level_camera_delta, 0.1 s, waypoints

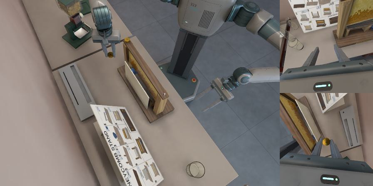R -152 782 601, 0 100 1, -100 0 2, 31. L 363 940 372, -62 72 -31, -40 5 91, 66. Base. Camera 1178, 1 91 42, 100 -1 0

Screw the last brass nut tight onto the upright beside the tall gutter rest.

R575493446500479499492 L500500500 B501500500
